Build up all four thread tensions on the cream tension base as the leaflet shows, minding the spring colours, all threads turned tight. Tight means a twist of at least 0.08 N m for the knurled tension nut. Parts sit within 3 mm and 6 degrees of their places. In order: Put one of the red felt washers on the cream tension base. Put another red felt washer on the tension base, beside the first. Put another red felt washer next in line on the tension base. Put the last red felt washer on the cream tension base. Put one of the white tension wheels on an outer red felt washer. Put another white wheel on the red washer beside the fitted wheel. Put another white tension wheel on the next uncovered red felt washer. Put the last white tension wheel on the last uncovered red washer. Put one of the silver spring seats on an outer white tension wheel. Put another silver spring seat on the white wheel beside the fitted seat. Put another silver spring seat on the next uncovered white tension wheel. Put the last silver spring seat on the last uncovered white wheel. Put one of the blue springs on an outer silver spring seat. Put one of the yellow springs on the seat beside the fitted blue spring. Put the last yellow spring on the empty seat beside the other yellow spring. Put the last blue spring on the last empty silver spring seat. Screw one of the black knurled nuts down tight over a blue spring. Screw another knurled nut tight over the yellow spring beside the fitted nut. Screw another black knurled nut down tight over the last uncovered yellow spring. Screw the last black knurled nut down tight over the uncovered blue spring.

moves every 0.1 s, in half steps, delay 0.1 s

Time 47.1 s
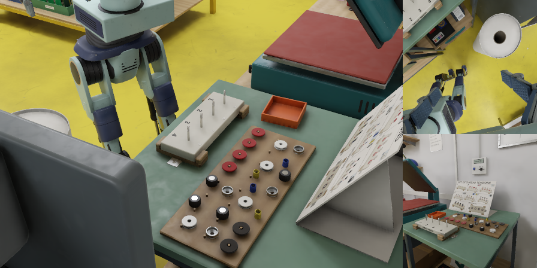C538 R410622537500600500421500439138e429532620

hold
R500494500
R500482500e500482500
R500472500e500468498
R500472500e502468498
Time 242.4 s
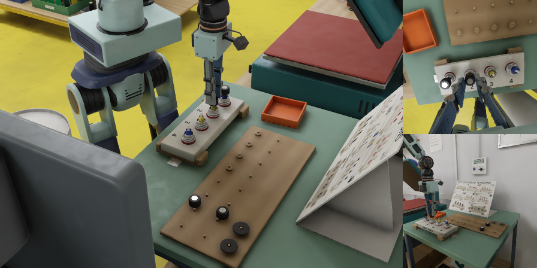C538 R505669509501600499448500414025e466533553

R498500502500616500500
R498502502500618500500
R498500502502620500500
R498500502502618500500
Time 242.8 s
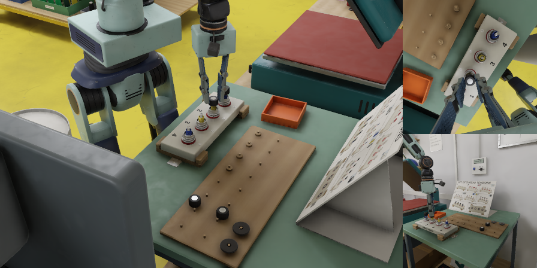C538 R505669509500600499401500486025e469534556

R498500502500618500500e525504521
R498500502500618500500
R500500502500616500500
R500500502500616500500
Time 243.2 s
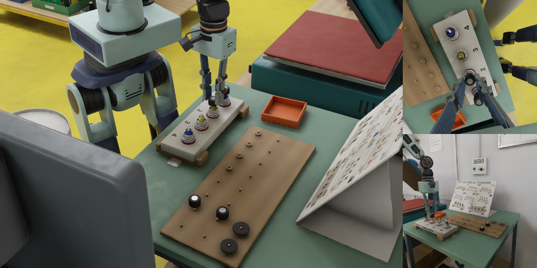C538 R505669509500600500427500569025e474535560

R500500502500620500500
R500500502498618500500
R500500502498616500500
R500500500500618500500
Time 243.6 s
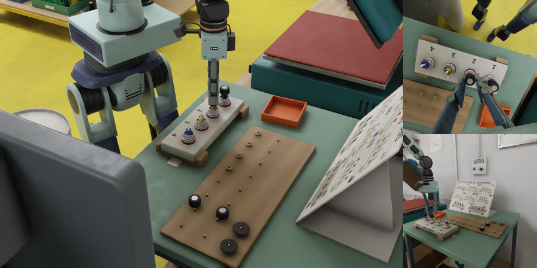C538 R505669510500600500509500600025e479536564

R500500500498616500500
R500500500498598500500
R500500500500562500500
R500500500500534500500
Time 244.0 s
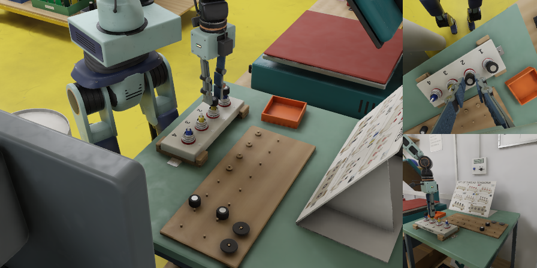C538 R505669510500600500576500565025e484538569

hold
R500500500500504502500
hold
R500500500500502500500
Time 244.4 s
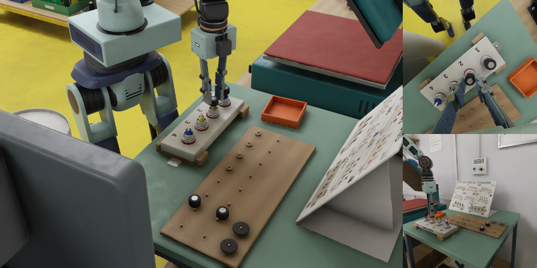C538 R505669510500600500582500558025e486539570

R500500500500502500510
hold
hold
hold
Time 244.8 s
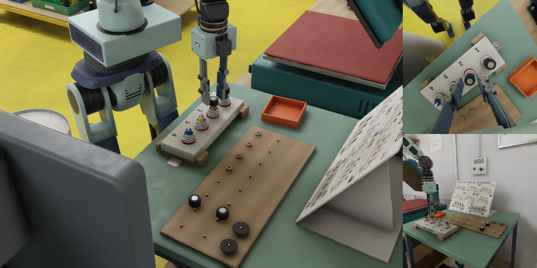C538 R505669510500600500582500557035e486539570

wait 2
R498486490500472500500
R495472478500442500500
R490476450500422500500
R485492427500410500500
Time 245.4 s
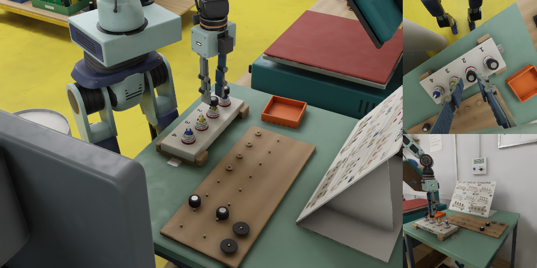C538 R504666506500600500562500578035e482537566

R484500413500402500500
R484500407500396500500
R484500409500396500500
R482502409500396500500
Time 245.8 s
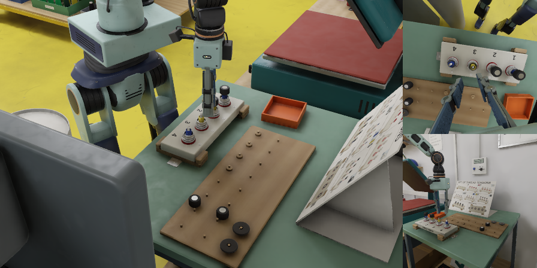C538 R502665487500600500492500600035e482541550

R482500411500398500500
R484500409500398500500
R484500407500396498500
R482500409500396498500
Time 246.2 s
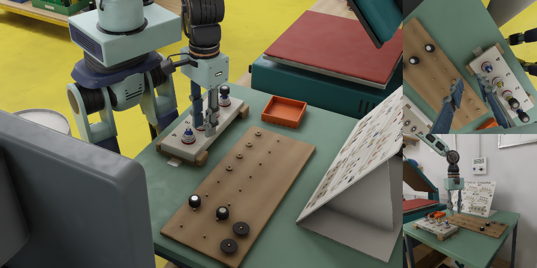C538 R499665467499600501425499566035e478547534

R482500407498396498500
R484504409498396498500
R484512417498396500500
R487522427498398500500
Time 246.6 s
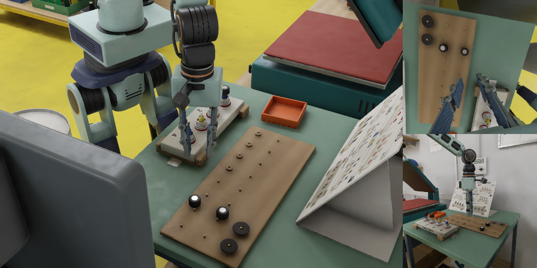C538 R496665449500600501400500502035e474554522

R489536444500398500500
R492548462500404500500
R497548480498420498500
R500542492498442498500e493518484
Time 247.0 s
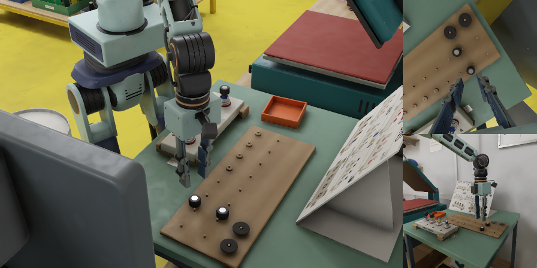C538 R493674435499600501432500427035e468566508

R500524500498468500500
hold
hold
hold
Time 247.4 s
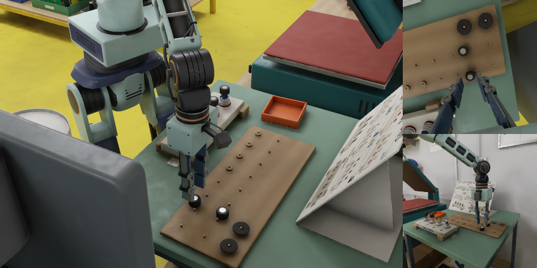C538 R494679435500600500448500414035e468567508

R502512498
R502524498
R502528498
R500524500
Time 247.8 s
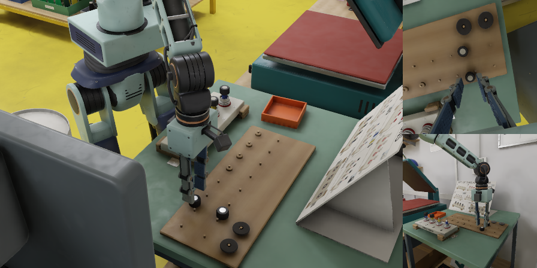C538 R494681435500600500448500415035e468568507

R500516500
hold
hold
R500498500500498500485
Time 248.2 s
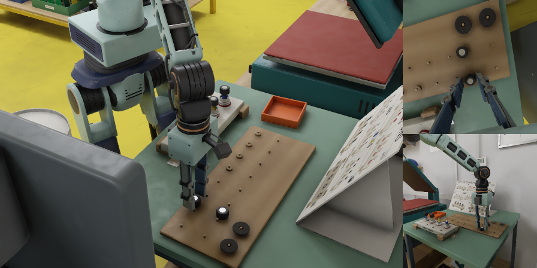C538 R494685435500600500448500415035e469570506

hold
hold
hold
hold
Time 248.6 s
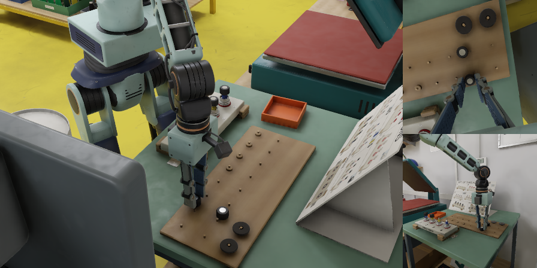C538 R494684435500600500448500414026e468570506

hold
R500500500500502500493
R500500500500500500504
hold
hold
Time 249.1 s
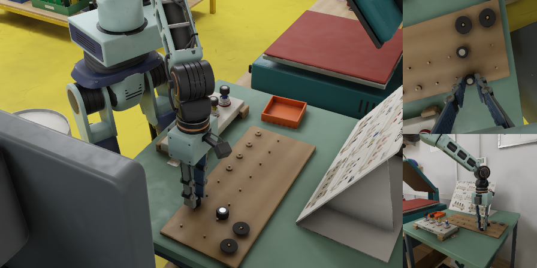C538 R494684435500600500448500414026e468570506

hold
hold
R500478500500490500500
R500454500500476500500
R498426502500448500500
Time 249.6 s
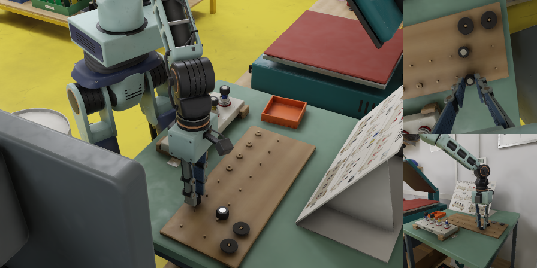C538 R494681435500600500453500412026e468569506

R500414508500422500500
R501424528502408500500
R502446552502402500500
R506472578502400500500
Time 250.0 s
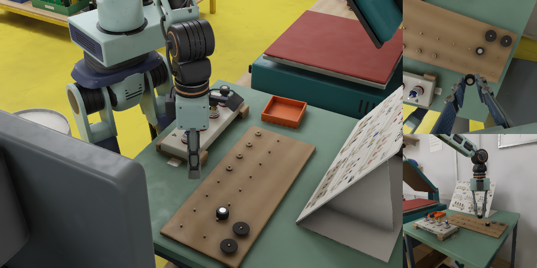C538 R494664441500600500520499402026e460557513

R506490596502400500500
R507498604502400500500
R507498604502402500500
R509500606502400500500
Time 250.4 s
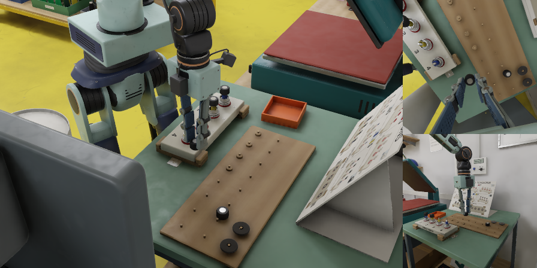C538 R495663460500600500577499436026e455548521

R509500606502402500500
R507500604502402500500
R505500602502404500500
R506500594502412500500
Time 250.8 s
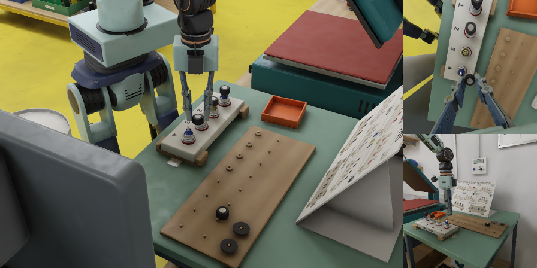C538 R495663483500600500600500506026e449539532

R506500578502424500500
R504500552502448500500
R501500528502472500500
R501500512
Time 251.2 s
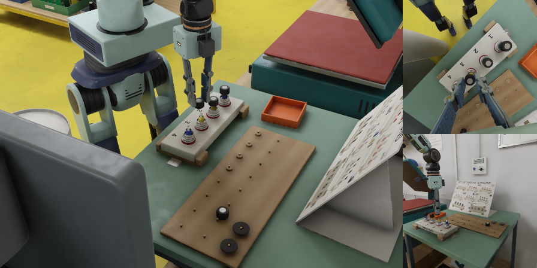C538 R496663498500600500585500553026e446534540

R500500504500498500500
R500500500
hold
R502502498
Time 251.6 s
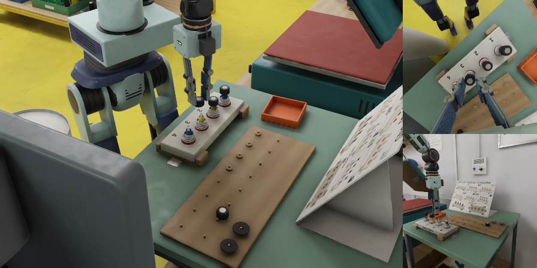C538 R496663499500600500584500555026e446534541

R506508490
R507516482
R505520486
R502520496
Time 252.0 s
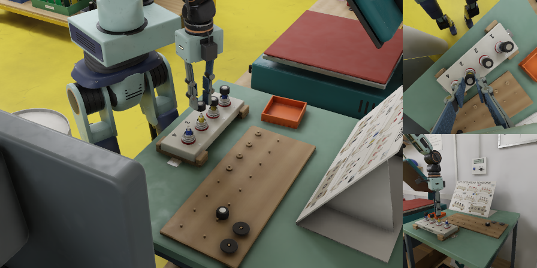C538 R497665496500600500584500555026e447536538

R500518500
R500516500
hold
R500504500
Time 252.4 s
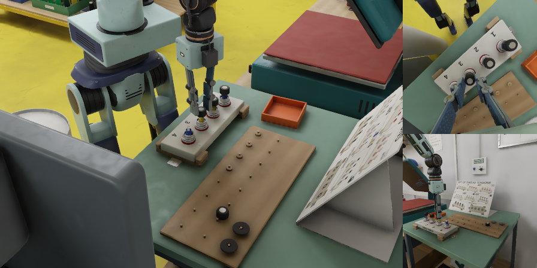C538 R497668496500600500584500555026e448537535

hold
hold
R500504500500550500500
R500504500500600500500
R500504500502618500500
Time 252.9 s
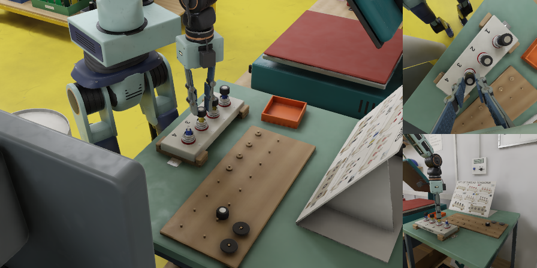C538 R497668496500600500595500532026e449537535

R500504500502618500500
R500504500500622500500
R500504500500622502500
R500504500500620500500
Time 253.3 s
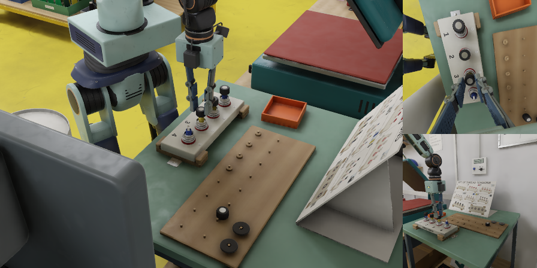C538 R497668496501600500584499446026e453536539

R500504500500618500500
R500504500500620500500
R500504500500622500500
R500504500502618500500
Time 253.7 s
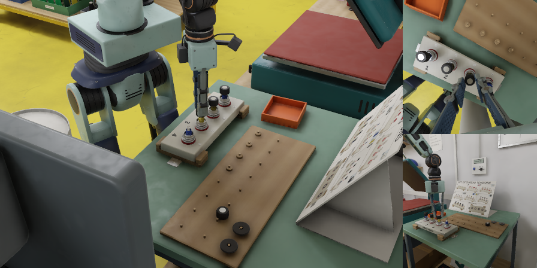C538 R497669496501600499511499401026e458535543

R500504500502620500500
R500504500500620500500
R500502500500622500500
R500502500500620500500
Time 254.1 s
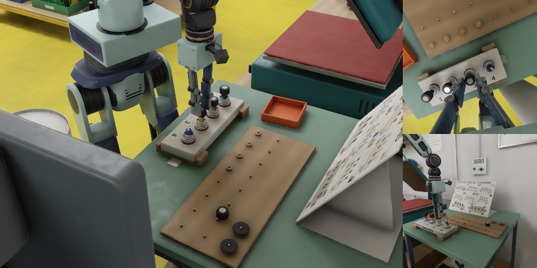C538 R497669496501600499428500430026e463535546

R500502500500618500500
R500502500500618500500
R500502500500618500500
R500502500500618500500
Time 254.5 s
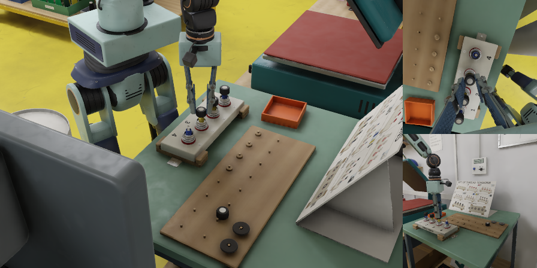C538 R497669496500600499401500513026e467535549

R500502500500618500500
R500502500500620500500
R500502500500618500500
R500502500498618500500
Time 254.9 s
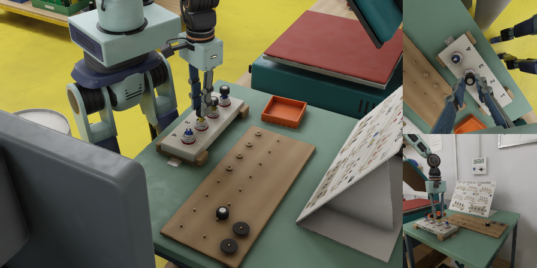C538 R497669496500600500448500586026e472536552

R500502500498616500500
R500502500500618500500
R500502500500620500500
R500502500498620500500
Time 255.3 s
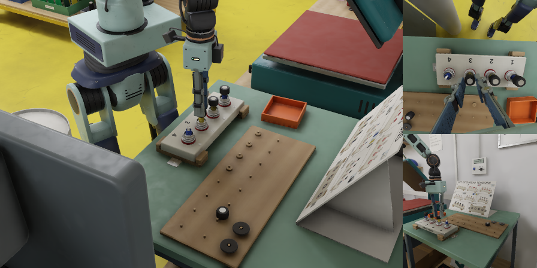C538 R497669496500600501534500594026e478537555

R500502500498610500500
R500500500500568500500
R500500500500524500500
hold
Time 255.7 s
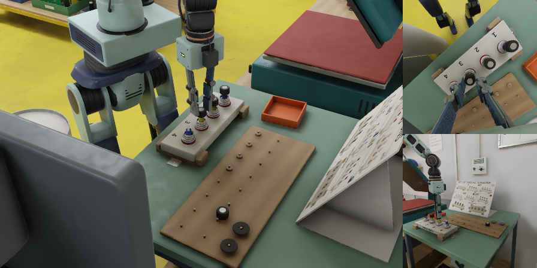C538 R497669496500600500583500555026e483539559

hold
R500500500500500500510
R500500500500500500508
hold
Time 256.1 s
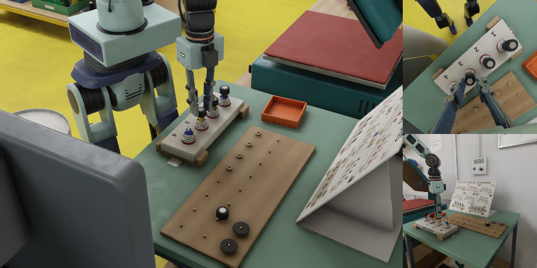C538 R497669496500600500584500555031e483539559

hold
R500500500500492500500
R500502500500450500500
R500502500500406502500
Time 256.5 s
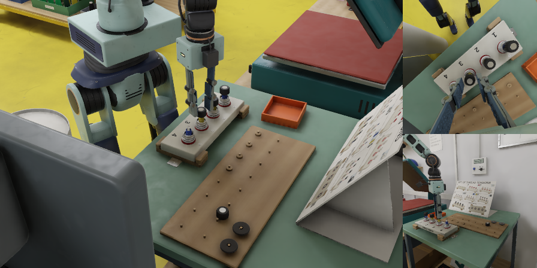C538 R497669496500600500580500561034e483539559

R500500500500386500500
R500498500500384500500
R498500500500380500500
R500500500502380500500
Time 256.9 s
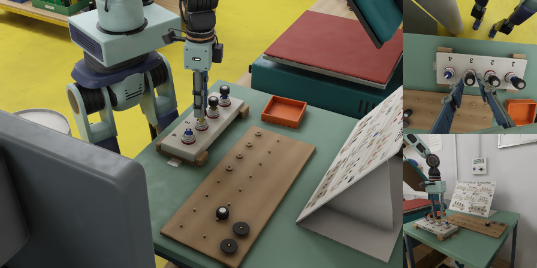C538 R497669496500600500506500600034e477537555

R500500500502384500500
R502498500500382500500
R500500500500384500500
R500500500500382500500
